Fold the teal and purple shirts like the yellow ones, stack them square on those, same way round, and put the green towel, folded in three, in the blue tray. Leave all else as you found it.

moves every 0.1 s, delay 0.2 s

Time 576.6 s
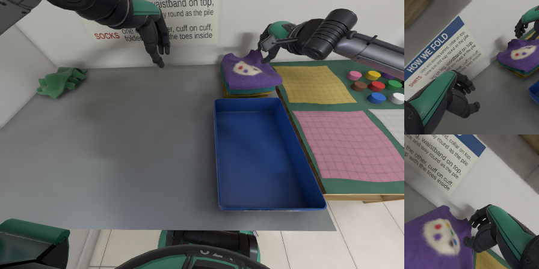C557 R549563367494588547489453588030t518526625i521572626m504570625r488570621l472572610e609536258 L471544334503598521485521403030t515476624i521431625m504431625r487430622l473429609e388530277 E509543

Rt521560456i505549473m500567475r496564478l490541484
Rt494549462i503526481r497546479l492536481
Rt488528478i501511490l495523483
Rt493510491i500504495m501506493r499509491l498511489
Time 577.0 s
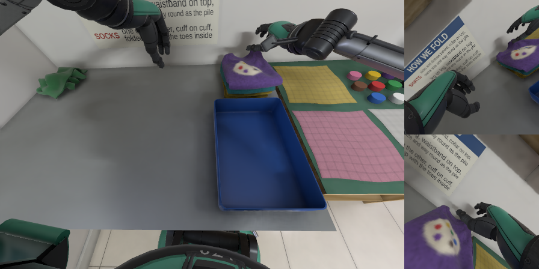C557 R549563367494588547489453588039t570584589i526636604m504641614r483630611l463605601e609536258 L471544334503598521485521403030t515476624i521431625m504431625r487430622l473429609e388530277 E509543

Rt495504498r500505494l499506494
R500503500t496502500e500498500
R500508501m500501499e499500501
R500515503500501500500e498505502
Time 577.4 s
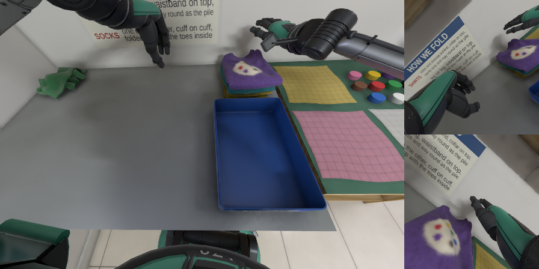C557 R548563367494588547489453588029t558603574i527643597m505653603r482644598l460622586e609536258 L471544334503598521485521403030t515476624i521431625m504431625r487430622l473429609e388530277 E509543

R500524505500502500500e496510503 Le499497499
R501528507
R501529506500501500500t501500500
R500529505500501500500
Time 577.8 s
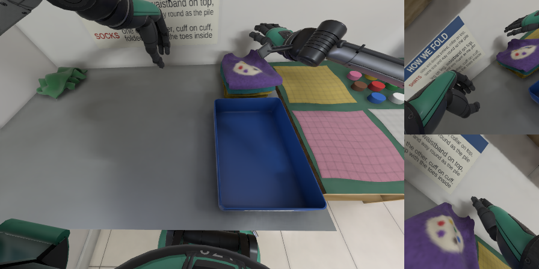C557 R549570369495588547490453588029t556604574i527643597m505654602r482645597l460623585e608539259 L471544334503598521485521403030t515476624i521431625m504431625r487430622l473429609e388529277 E509543

R500529503500502500500
R500529502
R499530501t498501500
R500527500
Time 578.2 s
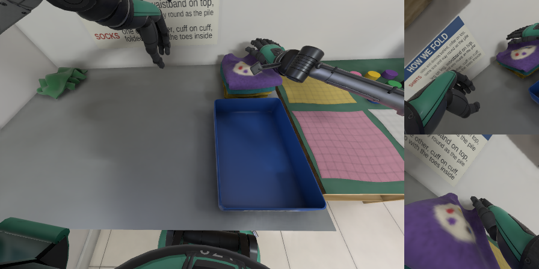C557 R549582371496588546492453588030t557603574i527643597m505653602r482645597l460623585e606545259 L471544334503598521485521403030t515476624i521431625m504431625r487430622l473429609e388529277 E509543

R500521500e498508500
R500512500t501500500e499503500
R500506500
hold
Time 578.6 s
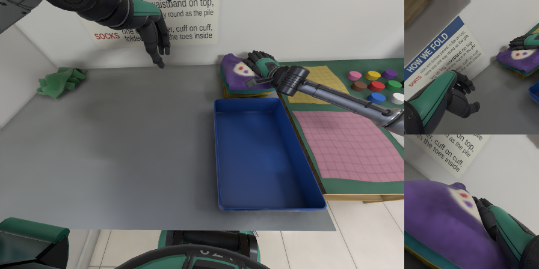C557 R549591371496588547492453588029t555604574i527643597m505654602r482645597l460623585e604549259 L471544334503598521485521403030t515476624i521431625m504431625r487430622l473429609e388529277 E509543

R500500499t499500500
Rt498501500
hold
Rt499500500
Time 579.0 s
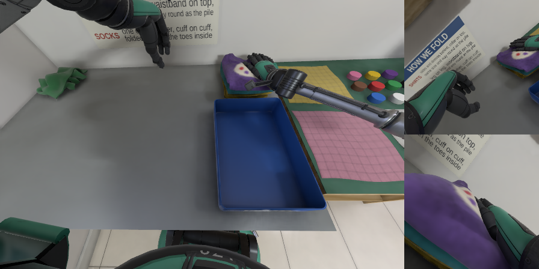C557 R549592371496588547492453588030t557604574i527643597m505654602r482645597l460623585e604549259 L471544334503598521485521403030t515476624i521431625m504431625r487430622l473429609e388529277 E509543

Rt499500500
hold
hold
hold
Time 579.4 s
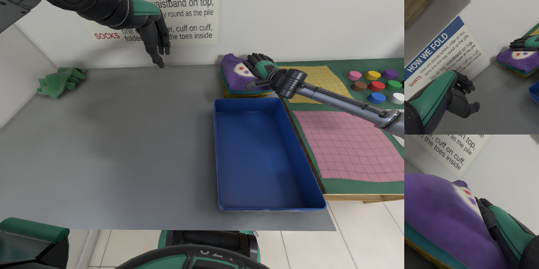C557 R549592371496588547492453588029t555604574i527643597m505654602r482645597l460623585e604549259 L471544334503598521485521403030t515476624i521431625m504431625r487430622l473429609e388529277 E509543

R499491500t500499501
R498482500
R498470500t501500501
R497466499t501500500
R491473499
R483487499500499500500
